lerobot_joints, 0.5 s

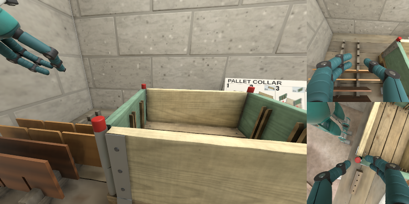R joints 48 107 -31 131 -59 74 -155, 291 -292 1034, -3 29 -96, 96 28 5, 39, tips 0 -26 146, 12 25 147, -12 37 148. L joints 100 100 -90 135 -122 51 -22, 479 291 1071, 72 -9 -69, -12 -99 1, 28, tips 0 23 145, 12 -22 146, -12 -22 146. Torso joints 481. Base. Head 3 20. Camera 201 5 1077, 94 5 -34, 5 -100 0
{"right_j1.pos": 47.9, "right_j2.pos": 107.4, "right_j3.pos": -31.2, "right_j4.pos": 131.5, "right_j5.pos": -58.6, "right_j6.pos": 74.3, "right_j7.pos": -154.9, "right_grip.pos": 31, "right_thumb_x.pos": 0.0, "right_thumb_y.pos": -25.7, "right_thumb_z.pos": 145.5, "right_index_x.pos": 11.5, "right_index_y.pos": 24.7, "right_index_z.pos": 146.9, "right_middle_x.pos": -11.5, "right_middle_y.pos": 36.6, "right_middle_z.pos": 148.4, "left_j1.pos": 100.3, "left_j2.pos": 99.6, "left_j3.pos": -89.7, "left_j4.pos": 135.2, "left_j5.pos": -121.6, "left_j6.pos": 50.7, "left_j7.pos": -22.1, "left_grip.pos": 22, "left_thumb_x.pos": 0.0, "left_thumb_y.pos": 22.7, "left_thumb_z.pos": 145.4, "left_index_x.pos": 11.5, "left_index_y.pos": -22.3, "left_index_z.pos": 146.4, "left_middle_x.pos": -11.5, "left_middle_y.pos": -21.9, "left_middle_z.pos": 146.4, "t1.pos": 481.0, "forward.pos": 0.0, "left.pos": 0.0, "turn_left.pos": 0.0, "pan.pos": 2.9, "tilt.pos": 20.1}

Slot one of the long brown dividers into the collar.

{"right_j1.pos": 45.8, "right_j2.pos": 118.3, "right_j3.pos": -36.7, "right_j4.pos": 118.4, "right_j5.pos": -42.3, "right_j6.pos": 67.0, "right_j7.pos": -163.0, "right_grip.pos": 27, "right_thumb_x.pos": 0.0, "right_thumb_y.pos": -26.5, "right_thumb_z.pos": 146.0, "right_index_x.pos": 11.5, "right_index_y.pos": 25.3, "right_index_z.pos": 146.8, "right_middle_x.pos": -11.5, "right_middle_y.pos": 25.7, "right_middle_z.pos": 146.9, "left_j1.pos": 101.0, "left_j2.pos": 85.2, "left_j3.pos": -92.5, "left_j4.pos": 133.0, "left_j5.pos": -128.0, "left_j6.pos": 75.8, "left_j7.pos": 11.9, "left_grip.pos": 18, "left_thumb_x.pos": 0.0, "left_thumb_y.pos": 21.2, "left_thumb_z.pos": 145.2, "left_index_x.pos": 11.5, "left_index_y.pos": -20.5, "left_index_z.pos": 146.3, "left_middle_x.pos": -11.5, "left_middle_y.pos": -20.2, "left_middle_z.pos": 146.4, "t1.pos": 481.5, "forward.pos": -0.1, "left.pos": 0.1, "turn_left.pos": 0.0, "pan.pos": 2.8, "tilt.pos": 20.0}
